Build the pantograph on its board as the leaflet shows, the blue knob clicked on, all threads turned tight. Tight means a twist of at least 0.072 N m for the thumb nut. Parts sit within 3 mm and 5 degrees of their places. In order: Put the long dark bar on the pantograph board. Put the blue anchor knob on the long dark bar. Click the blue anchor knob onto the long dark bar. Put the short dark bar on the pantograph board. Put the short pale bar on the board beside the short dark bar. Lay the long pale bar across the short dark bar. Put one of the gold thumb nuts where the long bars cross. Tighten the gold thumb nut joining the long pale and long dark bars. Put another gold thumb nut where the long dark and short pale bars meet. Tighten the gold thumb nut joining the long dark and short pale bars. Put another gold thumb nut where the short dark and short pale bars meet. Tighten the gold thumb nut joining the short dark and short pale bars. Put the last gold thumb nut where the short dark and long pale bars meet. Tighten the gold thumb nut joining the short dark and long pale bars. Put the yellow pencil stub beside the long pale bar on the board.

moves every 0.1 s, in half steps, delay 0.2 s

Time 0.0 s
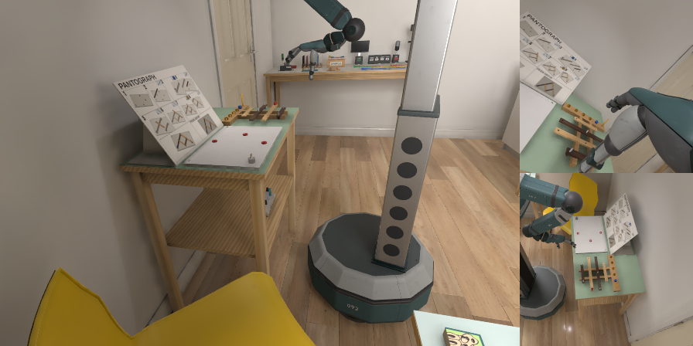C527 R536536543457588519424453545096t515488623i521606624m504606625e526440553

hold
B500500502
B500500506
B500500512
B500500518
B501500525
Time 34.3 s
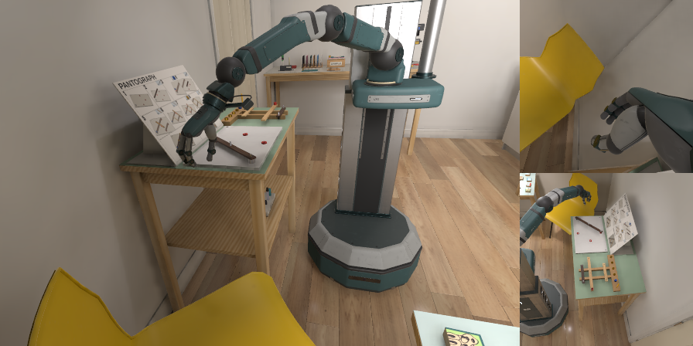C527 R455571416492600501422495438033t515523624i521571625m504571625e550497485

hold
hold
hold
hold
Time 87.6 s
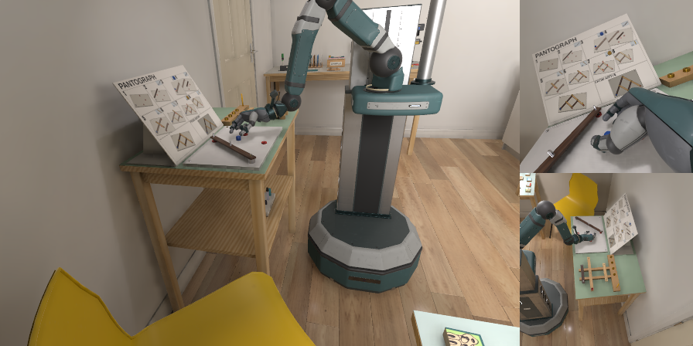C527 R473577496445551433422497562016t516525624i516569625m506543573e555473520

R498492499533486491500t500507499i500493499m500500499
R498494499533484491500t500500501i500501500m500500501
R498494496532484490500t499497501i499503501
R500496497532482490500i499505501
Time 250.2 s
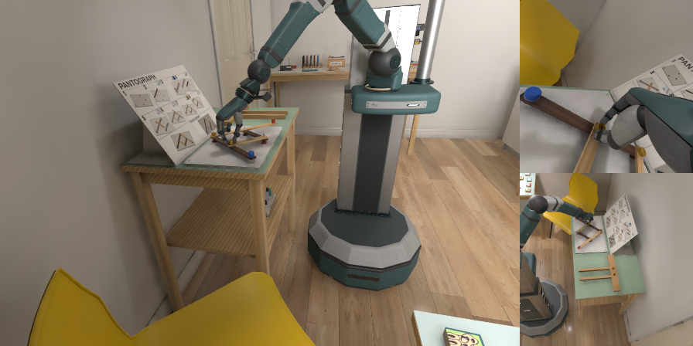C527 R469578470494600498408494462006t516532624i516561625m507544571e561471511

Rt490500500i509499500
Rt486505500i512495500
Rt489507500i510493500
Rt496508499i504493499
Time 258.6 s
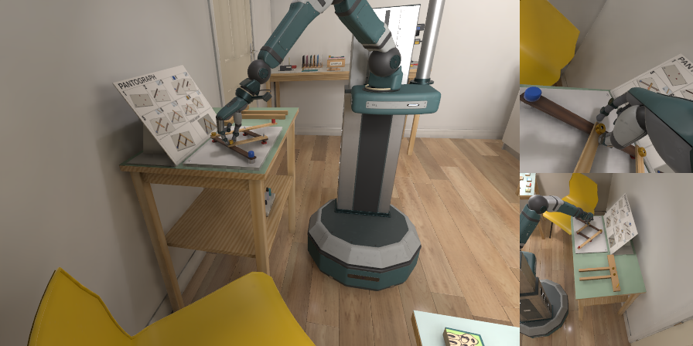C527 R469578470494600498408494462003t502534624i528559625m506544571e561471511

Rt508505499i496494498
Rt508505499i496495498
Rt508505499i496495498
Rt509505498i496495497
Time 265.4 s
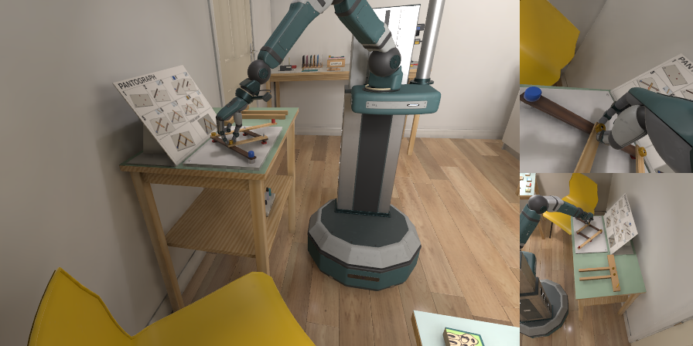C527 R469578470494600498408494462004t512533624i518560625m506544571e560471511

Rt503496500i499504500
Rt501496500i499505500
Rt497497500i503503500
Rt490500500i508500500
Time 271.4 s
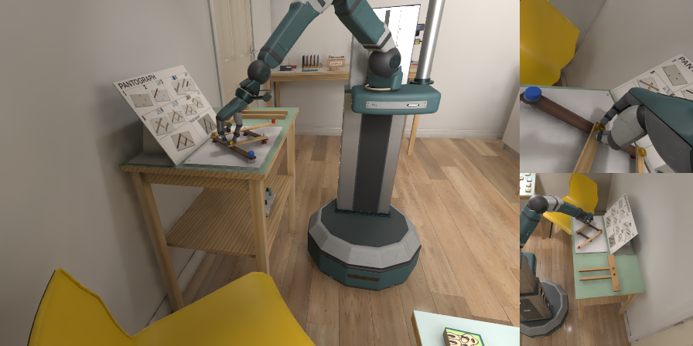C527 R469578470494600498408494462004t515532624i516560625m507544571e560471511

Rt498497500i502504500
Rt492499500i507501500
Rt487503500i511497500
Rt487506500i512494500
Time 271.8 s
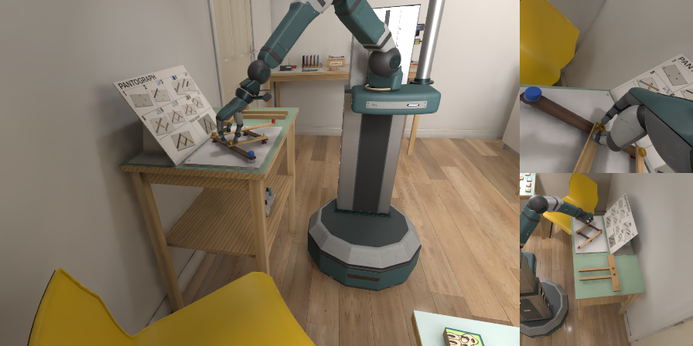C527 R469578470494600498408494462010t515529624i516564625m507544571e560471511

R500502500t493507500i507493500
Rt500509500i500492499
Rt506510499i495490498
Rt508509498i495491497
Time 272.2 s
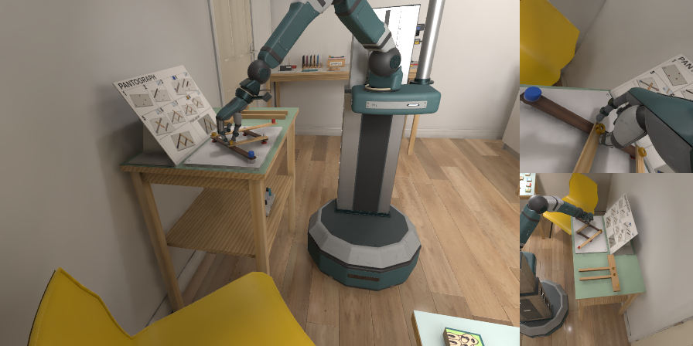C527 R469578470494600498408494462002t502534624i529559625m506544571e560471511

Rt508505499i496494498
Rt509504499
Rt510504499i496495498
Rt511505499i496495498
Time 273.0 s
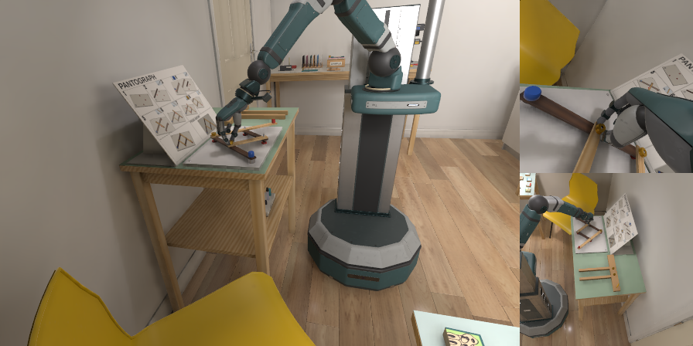C527 R469578470494600498408494462000t504536623i521557625m506544571e560471511

hold
Rt506504499i500495498
Rt506498500i500501499
Rt505494501i499505500
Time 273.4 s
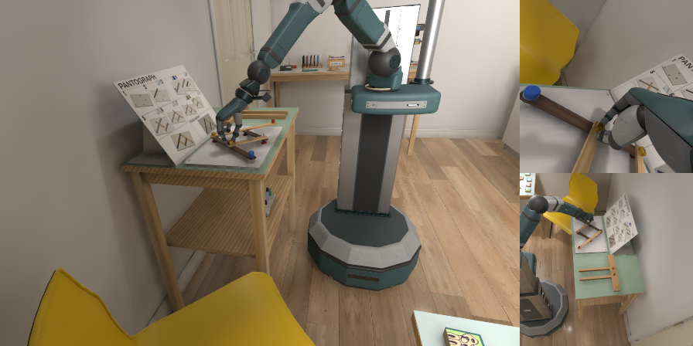C527 R469578471494600498408494462003t512534623i516560625m507544571e560471511

hold
R501500498
Ri500501500
Rt500498500
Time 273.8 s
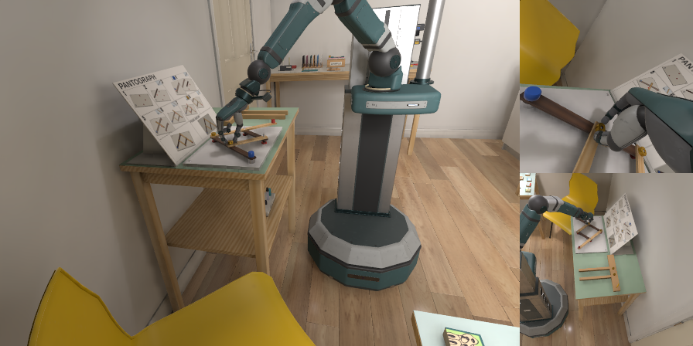C527 R469578470494600498408494462010t516529624i515564625m507544571e560471511

R499500502t499500500
Rt499499500i500501500m500500502
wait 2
Rm500500501
Rt500499501m500499501
R501500498t500504500i500496500
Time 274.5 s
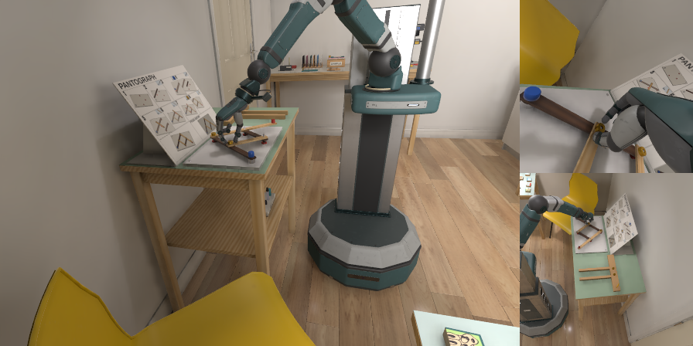C527 R469578470494600498408494462011t515529624i515565625m507544573e560471511

hold
Rt500505500
Rt500504500i501496500
Rt500501500i500498500
R500502500t500505498i501495498m500500498
Rt501507498i501493498m500500497
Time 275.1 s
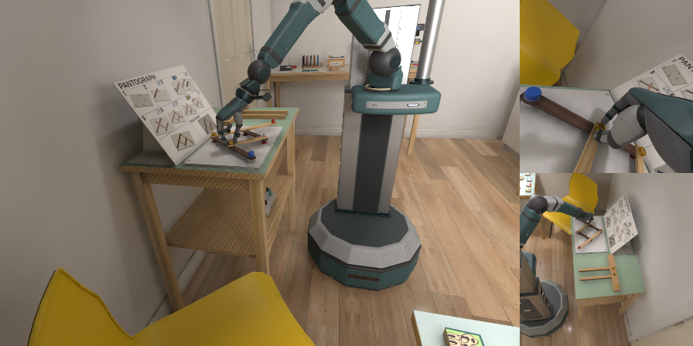C527 R469578470494600498408494462005t515532624i516561625m507543573e560471511

Rm500500497
Rt500508498i501492498m500500497
Rm500500497
Rt500507498m500500497
hold
Rm500500497
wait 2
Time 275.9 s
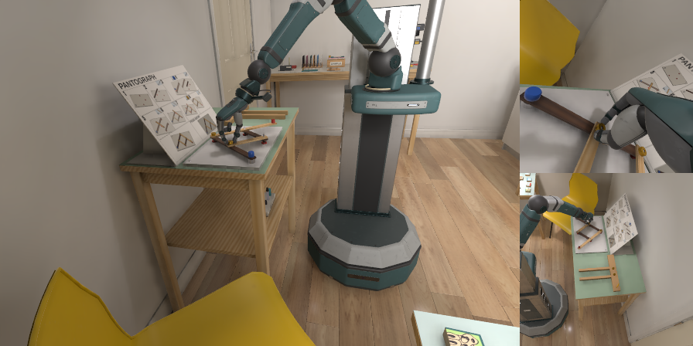C527 R469578470494600498408494462004t515533624i516561625m507544567e560471511

Rm500500497
hold
hold
Rm500501498
hold
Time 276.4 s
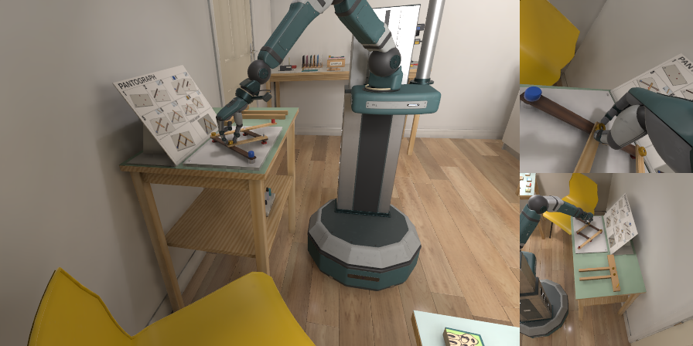C527 R469578470494600498408494462005t515533624i516561625m507544563e560471511

hold
Rt501506498i501494498m500500501
Rt500497500i500503500m500499503
Rt499495500i500505500
Rt495496500i504504500m500499503
Rt490500500i509500500m500500503
Rt487504500i512496500
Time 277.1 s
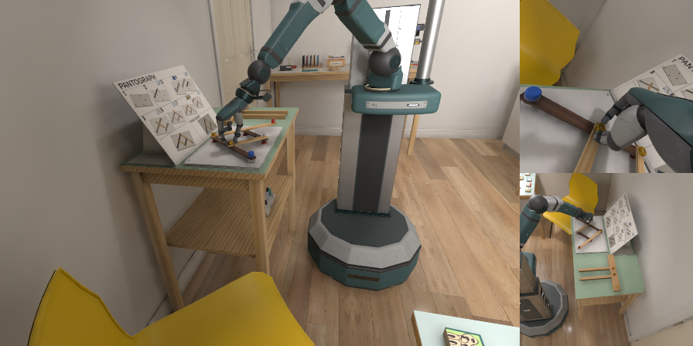C527 R469578470494600498408494462009t515530624i516565625m507544565e560471511

Rt488505500i510494500m500500502
Rt495507500i504493500
Rt503508500i498491499m500500501
Rt508510499i495490498m500500501
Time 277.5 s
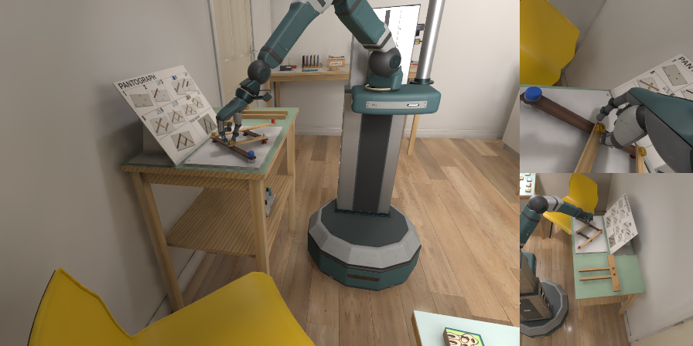C527 R469578470494600498408494462001t502535624i528559625m507543568e560471511

Rt509506500
Ri496495498m500500501
Rt509504499
Ri496495497
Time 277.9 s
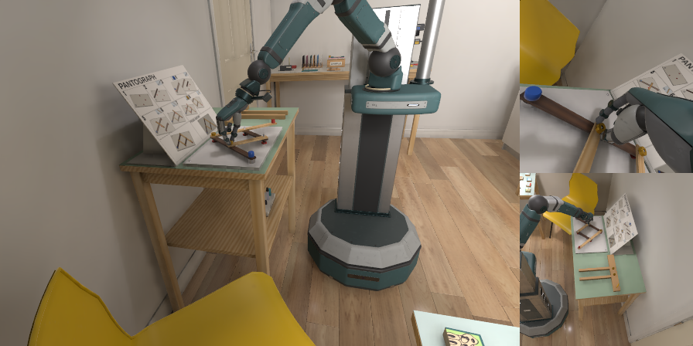C527 R469578470494600498408494462000t504538624i526556625m507544569e560471511

Rt511505498i495495497
Rt512505498i495495497
Rt513506498i495494498
Rt513506499i496494498m500500501
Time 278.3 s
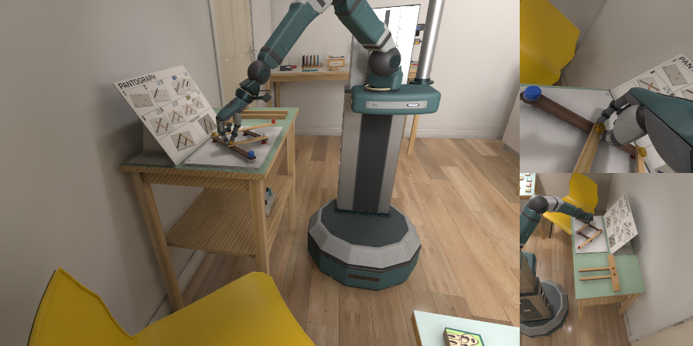C527 R469578470494600498408494462000t505537623i521558625m507544569e560471511

Rt513506499
Rt511505499
Rt511500500i500498499
Rt511494501i499505500
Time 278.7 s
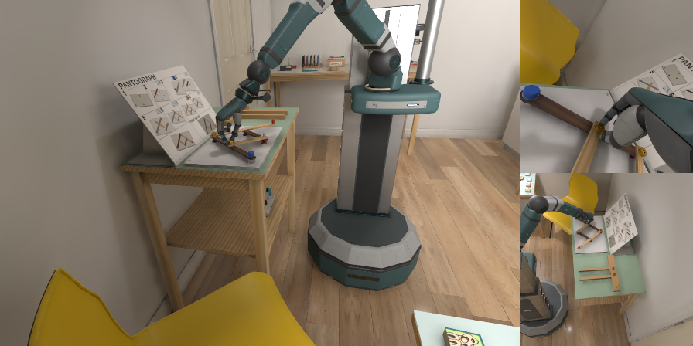C527 R469578471494600498408494462000t506536623i516559625m507544570e560471512

Rt511492501i499507500
hold
Rt504496501
hold
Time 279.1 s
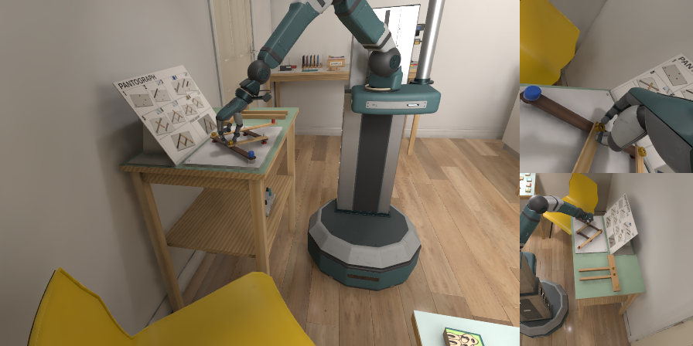C527 R469578470494600498408494462010t516529624i515565625m507544570e560471511

R499500502t499499500
Rt499500500
Rt499499500m499500502
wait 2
R500502503500502500500t499499501m500500502
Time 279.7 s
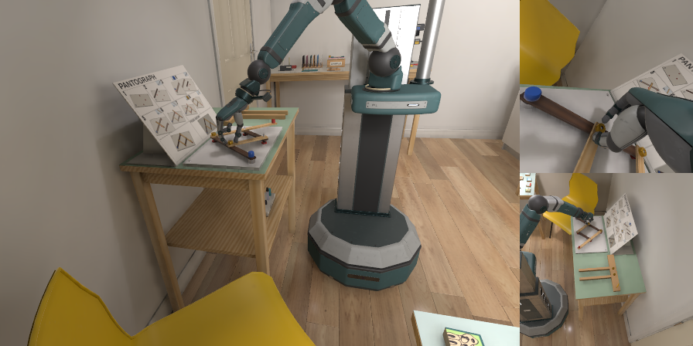C527 R469578470494600498408494462011t516528624i515566625m506544572e560471511

Rm500500502
Rt498499501m500500502
R500504500500500500500
hold
Rt498498500
Rt498503500i500498500
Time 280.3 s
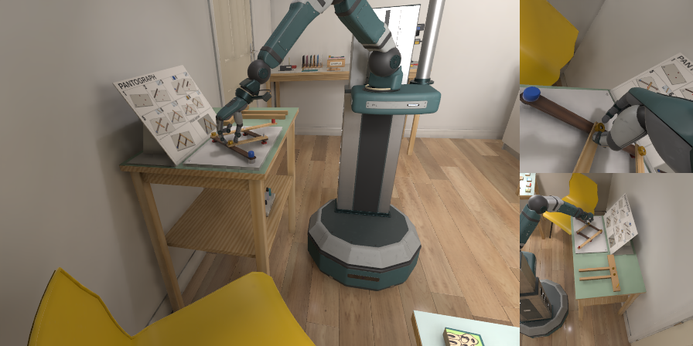C527 R469578471495600498407494463011t516529625i515566625m506543574e560471512

Rt499505500i500497501
hold
R500504500t500505500i500496500
Rt500500499i500493500
hold
Rt500503499i500497499
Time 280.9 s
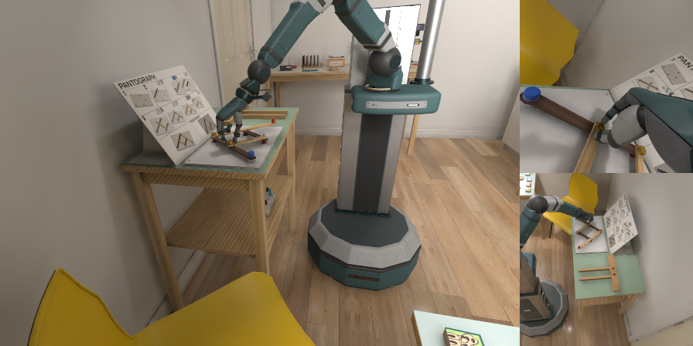C527 R469578471495600498407494463005t515533625i515562626m506543574e560471512

Rt501509498i501495497m500500498
Rt501512498i501493497m500500497
Rt501509498
Rm500500497
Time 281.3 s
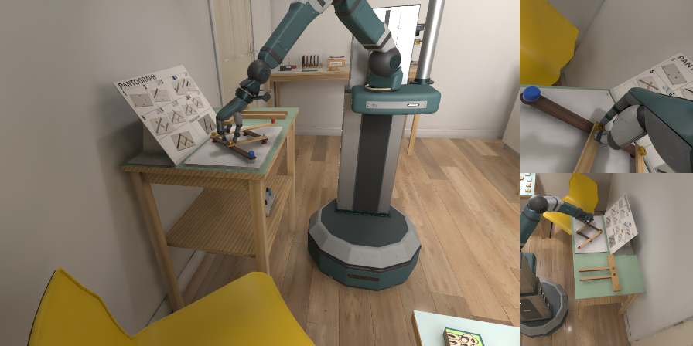C527 R469578471495600498407494463004t515533624i515561625m506544573e560471512

Rm500500497
Rm500500497
hold
Rm500500497
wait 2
Rm500500497
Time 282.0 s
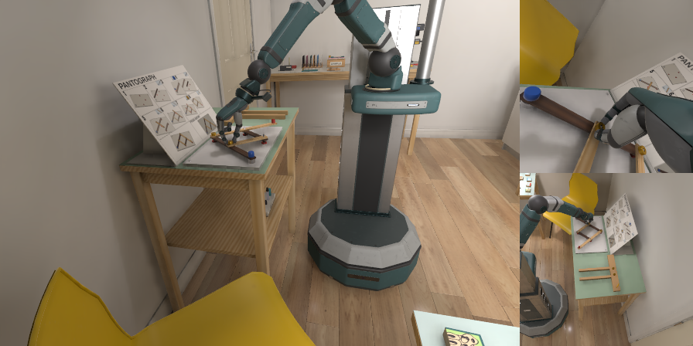C527 R469578471495600498407494463003t515534624i515561626m506544567e560471512

hold
hold
Rm500501498
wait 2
Rt501505498i501495498m500499502
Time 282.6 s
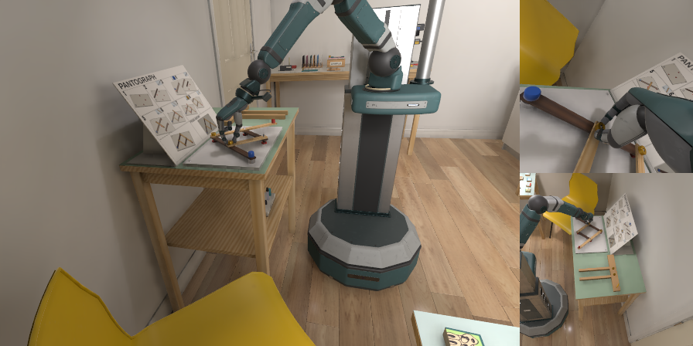C527 R469578471495600498407494463004t515534624i515561626m506545563e560471512

Rt500497500i500503500m500499503
Rt499495500i501505500m500499503
Rt495496500i504504500m500500503
Rt490500500i509500500
Rt487504500i511496500m500500502
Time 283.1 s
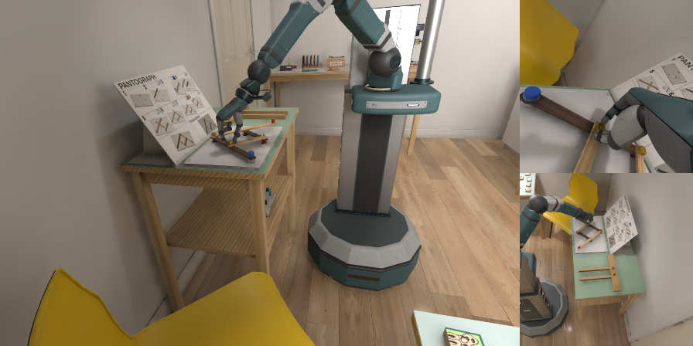C527 R469578470495600498407494463008t513531624i518565625m506544567e560471512

Rt489506500i509494500m500500502
Rt496506500i504493499
Rt503508500i498491499
Rt507510499i495490498m500500501
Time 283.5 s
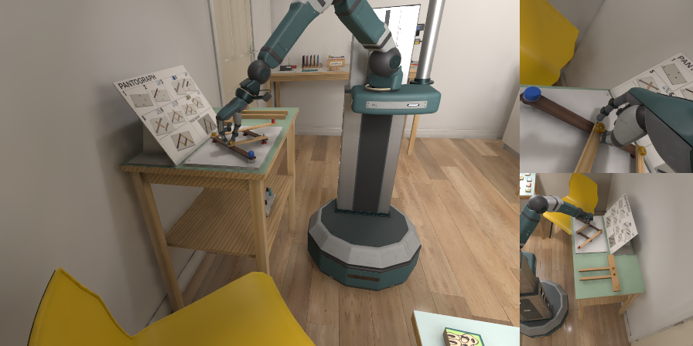C527 R469578471495600498407494463001t502536624i528560625m506544569e560471512

Rt508506500i495493499
Rt508505499m500500501
Ri496495498
Rt509505498
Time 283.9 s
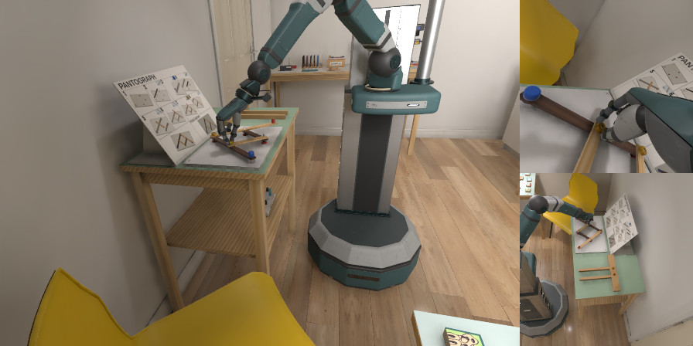C527 R469578471494600498407494463000t504539624i524557626m506544570e560471511

Rt511505498i496495497
Rt512505498i496494497
Rt512506498i495494497m500500501
Rt513506499i496493498
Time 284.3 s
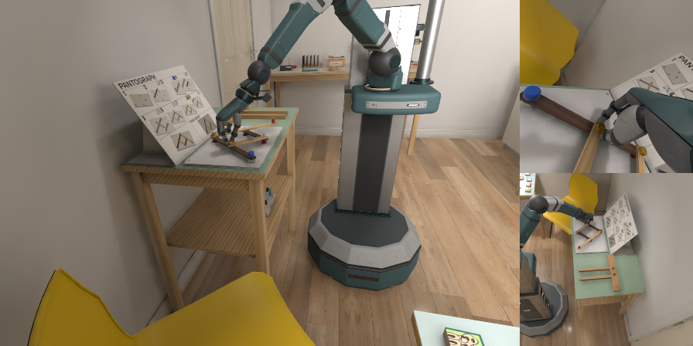C527 R469579471494600498407494463000t505538623i521559625m506544570e560471511

hold
Rt510505499i499494498
Rt510500500i500499499
Rt510494501i499505500
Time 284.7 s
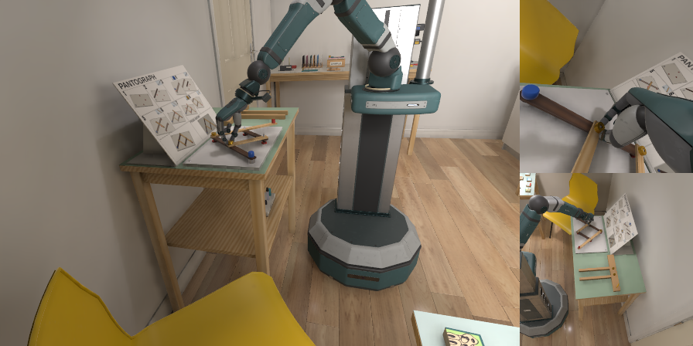C527 R469579471494600498407494463000t507537623i516559626m506544571e560471512

Rt510492501i499507500
hold
Rt509494502
Rt508496502
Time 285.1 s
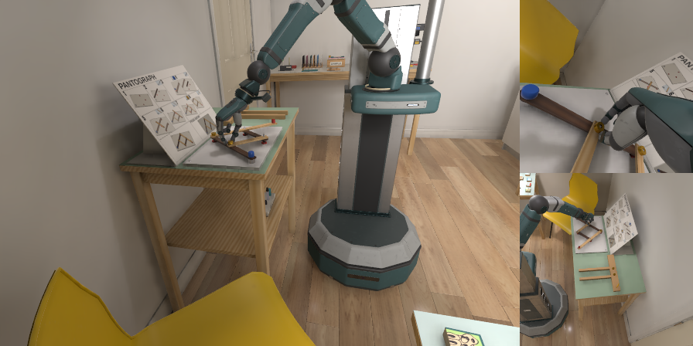C527 R469579471494600498407494463006t507533622i515565625m507544571e560471512

hold
Rt502499500
Rt505497501i500499500m500500502
Rm500500503
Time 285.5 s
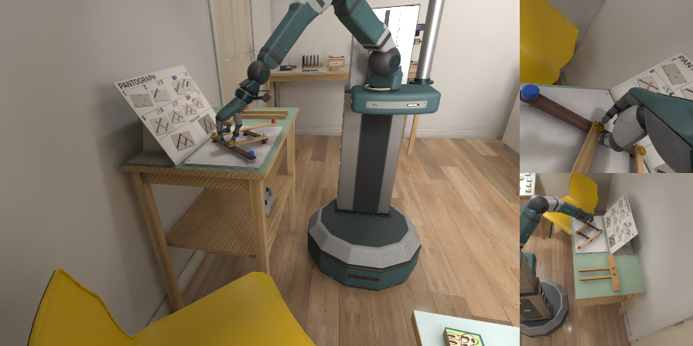C527 R469578471494600498407494463007t506532623i515566625m507544571e560471512

Rt507496502
R505498497t509495502
R505498494t510496502
Rt512495502
Rt515495502
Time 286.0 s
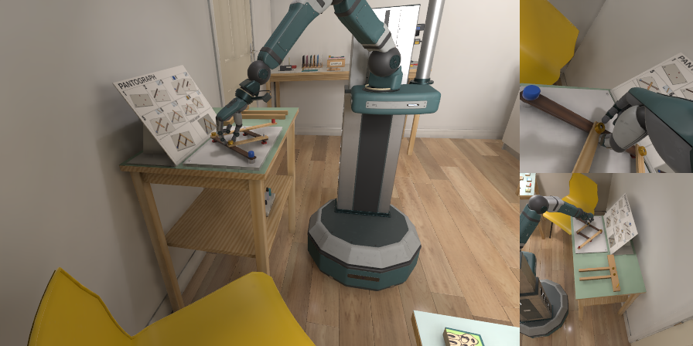C527 R469578471494600498408494463008t505531623i515565625m507544574e560471511

R505500497t516495502
R505500497498502499500t518495502
Rt519495502
Rt518501502i501496500
Rt512503502i501495500
Rt510504501i500495500
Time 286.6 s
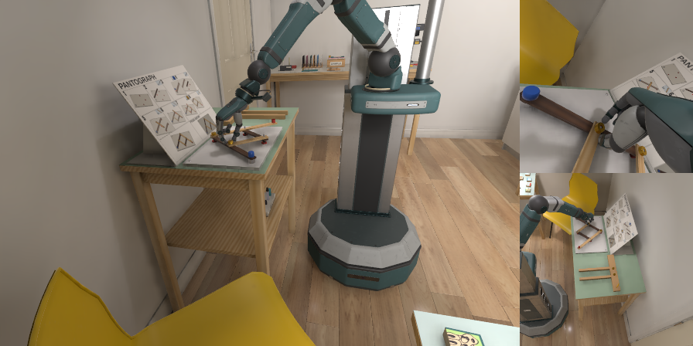C527 R469578471494600498407494463008t506531623i515565625m507544574e560471512

R505500494t510505501i500495500
Rt510506501i499500500
hold
Rt511508500i500500499
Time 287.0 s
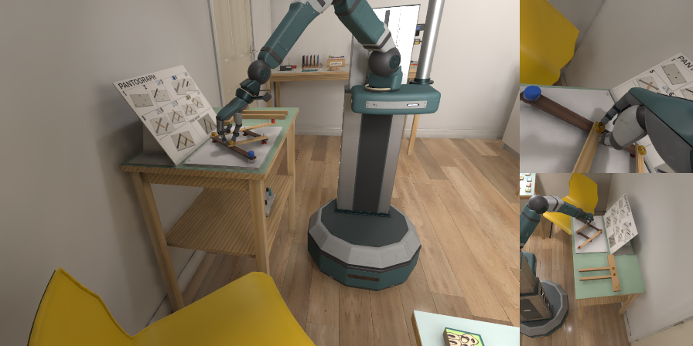C527 R469578471494600497407494463005t504533624i515562626m507544574e560471511

Rt511509500
Rt511506500i501495499
Rt511509498i501491498m500499498
Rt511510498i501489498m500500497
hold
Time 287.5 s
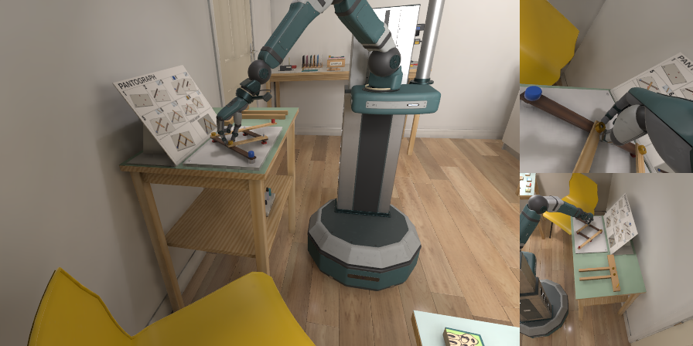C527 R470578470495600497407494463001t507538624i515562626m507544574e561471511

Rm500500497
Rt507509498i502491497m500500497
Rm500500497
hold
Rm500500497
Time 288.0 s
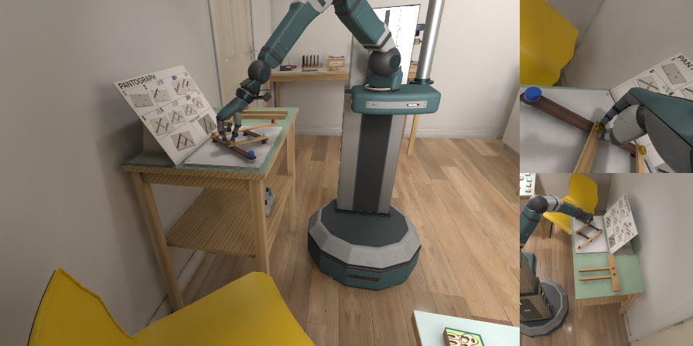C527 R469578471495600497407494463000t508537624i516561626m507544568e561471511

hold
hold
Rm500500497
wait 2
Rt506509497m500501498
hold
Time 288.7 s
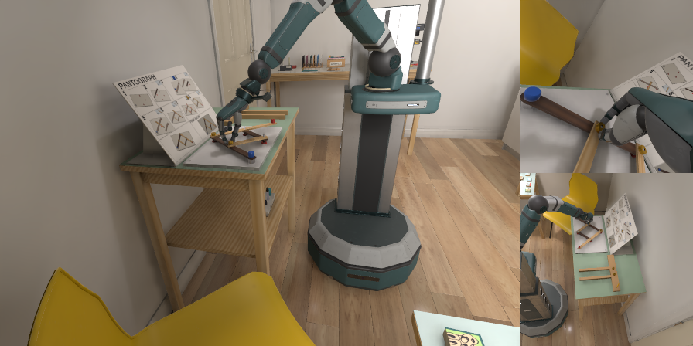C527 R469578471495600497407494463000t508537624i516561626m507544564e561471512

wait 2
Rt503508498i501493498m500500501
Rt500500499i501500500m500500502
Rt499495500i502504500m500500503
Rt497496500i504503500
Rt494500501i506500500m500500502
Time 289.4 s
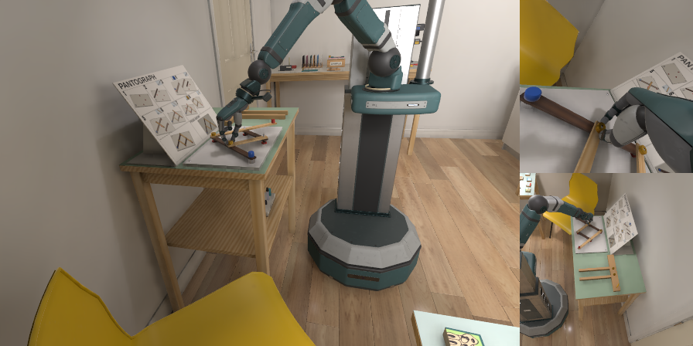C527 R470578470495600497407494463003t506536623i517563626m507545564e561471511

Rt492505500i508495500m500499502
R499500502t492507499i507493500
Rt497508499i504493500m500500502
Rt503508500i499493499
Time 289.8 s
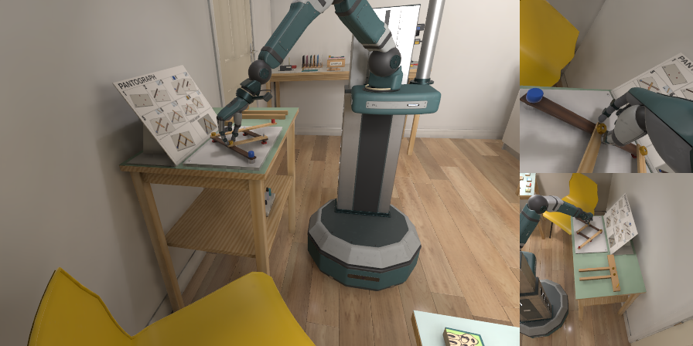C527 R470578470495600497407494463000t497539623i526559626m507544567e561471511

Rt508508500i495492498
Rt510509500i495492498
Rt509506500i496496499m500498501
Rt509505500i498497499
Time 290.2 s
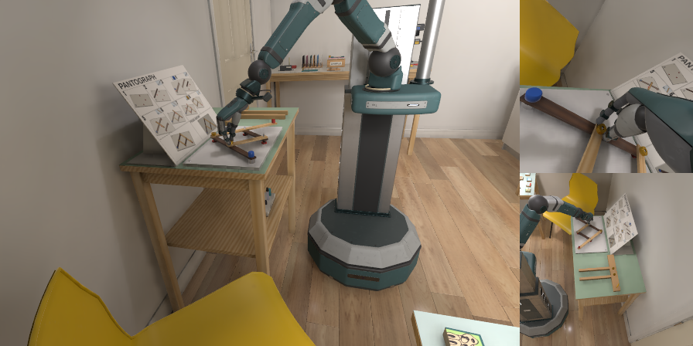C527 R469578470495600497407494463000t500541624i523556626m507546568e560471511

R501500498i497497498
Rt510506499i497496498
Rt510506498i496495497
Rt510506498i496494498
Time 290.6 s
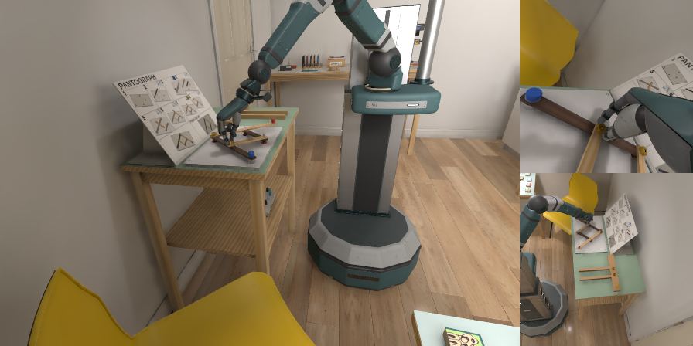C527 R470578470495600497407494463000t502540624i520559626m507544569e561471511

Rt510507497
Rt510508498i499494498m500500501
hold
Rt504497500i499503499
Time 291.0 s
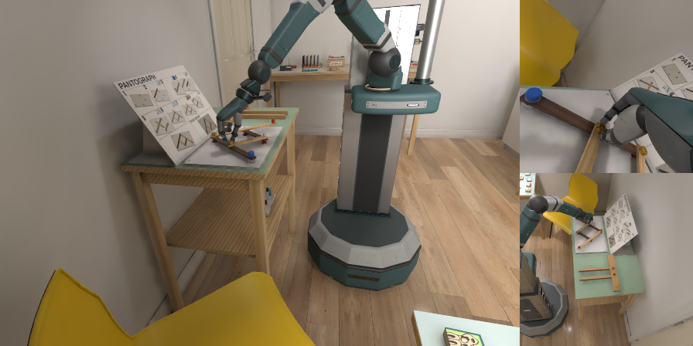C527 R469578470495600497407494463000t505538624i516561626m507544569e561471511

Rt503495500i499505499
R501500498t502495500i501504500
Rt497499500i505501500
Rt491504500i509496500
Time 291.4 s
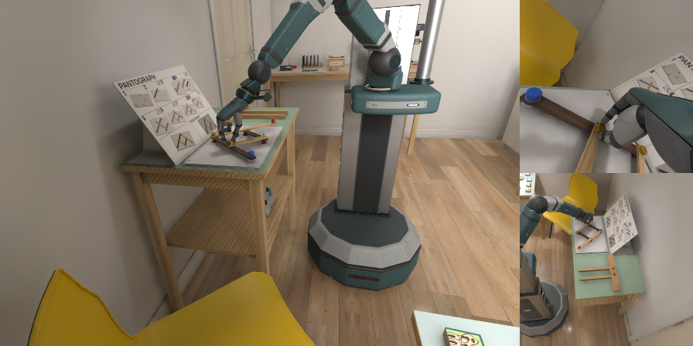C527 R470578470495600497407494463006t507533624i515565625m507544570e561471511

Rt490508500i510492500
Rt493509499i507492500
Rt500508499i501493499
R499500502t506509499i496492498
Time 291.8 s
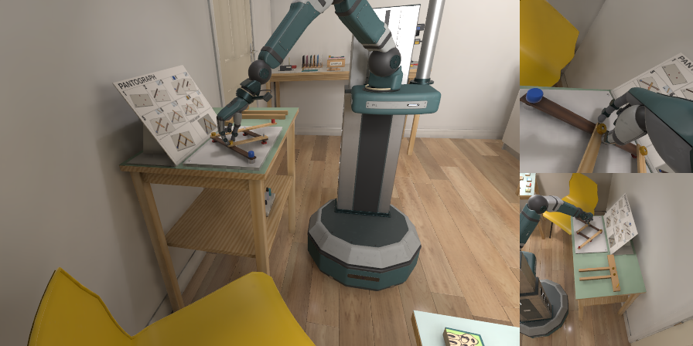C527 R470578470495600497407494463000t497539624i526559626m507544570e561471511

Rt510509500i495492498
Rt509505500i496496499
R501500498
Rt509505500i497497499
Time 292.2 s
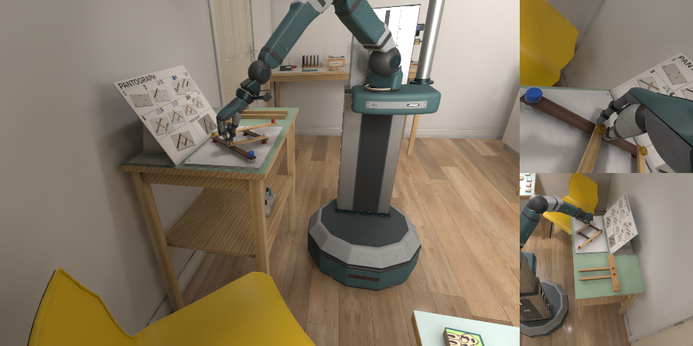C527 R469578470495600497407494463000t500541624i523556626m507545570e561471511

Rt510505499i497496498
Rt510505499i496496498
Rt510506498
Rt511507498i497494498
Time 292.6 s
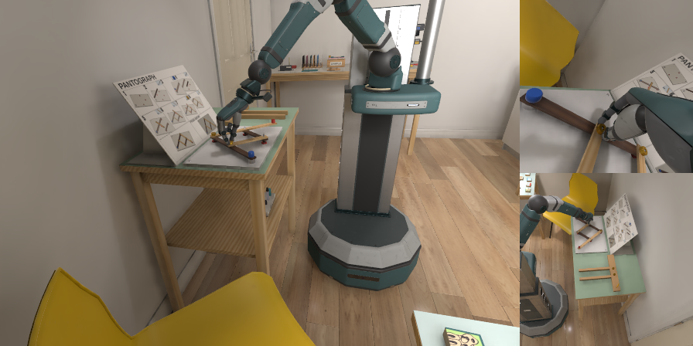C527 R470578470495600497407494463000t502539624i520560626m507544570e561471511

hold
Rt510508498
Rt505498500i499502500
Rt504496500i499504500
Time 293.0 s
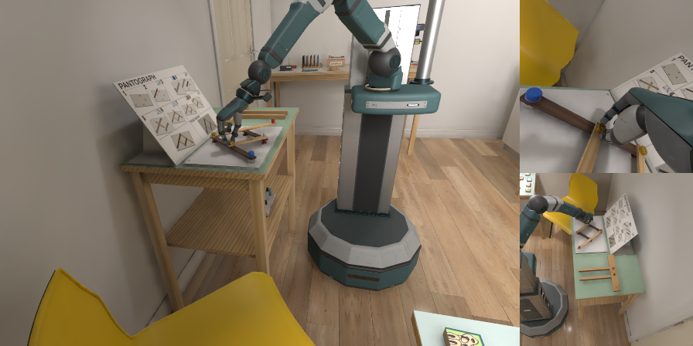C527 R470578470495600497407494463000t505538624i516561626m507544570e561471511

Rt503495500i500505499
Rt499498500i503502499
Rt493502500i507498500
Rt490507500i510494500
